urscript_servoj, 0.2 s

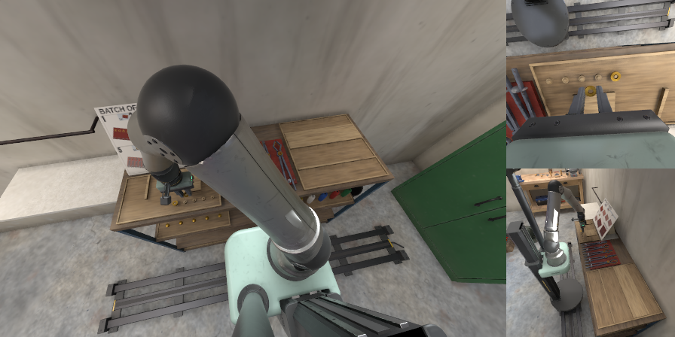R joints -59 27 -9 118 7 36 46, 317 349 66, 0 0 -100, 0 100 0, 21. Torso joints 508. Base. Camera 0 137 685, 52 -10 -85, -19 -98 0
servoj([-1.0276, 0.4737, -0.1524, 2.0511, 0.1174, 0.6260, 0.7976])
rq_move(206)
set_torso([0.508])
set_base([0.000, 0.000, 0.0000])

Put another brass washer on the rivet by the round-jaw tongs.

servoj([-0.9329, 0.4324, -0.1611, 2.0935, 0.1123, 0.6284, 0.6967])
rq_move(255)
